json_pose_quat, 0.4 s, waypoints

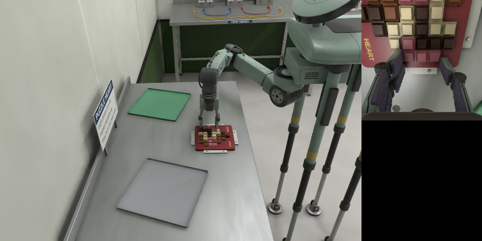R 574 57 883, 0 0 -100, 100 0 0, 58. Base. Camera 621 1196 1712, 6 -81 -58, -100 -4 -5
{"arm": {"position": [0.574, 0.057, 0.883], "rotation": [0.000, -0.707, -0.708, -0.002], "gripper": 0.058}, "base": [0.000, 0.000, 0.000]}

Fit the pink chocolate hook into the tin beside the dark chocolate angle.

{"arm": {"position": [0.574, 0.057, 0.880], "rotation": [0.000, -0.707, -0.707, -0.003], "gripper": 0.056}}
